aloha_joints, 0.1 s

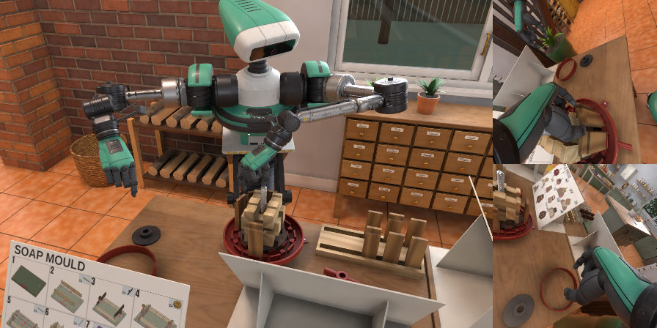R joints 97 83 -73 101 101 -68 -12, 506 -368 1053, 1 0 -100, 86 51 1, 28, tips 15 17 124, 15 77 125, 6 43 74, -10 40 66, -21 39 60. L joints 112 39 -101 120 90 -47 7, 404 -34 978, 8 2 -100, -27 96 -1, 29, tips 15 -16 124, 14 -76 125, 7 -45 63, -10 -43 56, -22 -42 51. Torso joints 234. Base. Camera 1321 -72 1598, -86 2 -51, 3 100 -2
[1.955, 0.683, -1.754, 2.097, 1.566, -0.813, 0.131, 0.31, 0.015, -0.016, 0.124, 0.014, -0.076, 0.125, 0.007, -0.045, 0.063, -0.010, -0.043, 0.056, -0.022, -0.042, 0.051, 1.687, 1.449, -1.281, 1.767, 1.757, -1.194, -0.214, 0.29, 0.015, 0.017, 0.124, 0.015, 0.077, 0.125, 0.006, 0.043, 0.074, -0.010, 0.040, 0.066, -0.021, 0.039, 0.060, 0.234, 0.000, 0.000, 0.000]

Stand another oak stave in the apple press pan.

[1.971, 0.741, -1.721, 2.125, 1.630, -0.848, 0.078, 0.29, 0.015, -0.017, 0.124, 0.014, -0.075, 0.125, 0.007, -0.044, 0.070, -0.010, -0.042, 0.060, -0.022, -0.041, 0.054, 1.688, 1.448, -1.280, 1.768, 1.755, -1.195, -0.212, 0.30, 0.015, 0.017, 0.124, 0.015, 0.077, 0.125, 0.006, 0.043, 0.074, -0.010, 0.040, 0.065, -0.021, 0.039, 0.060, 0.234, 0.000, 0.000, 0.000]
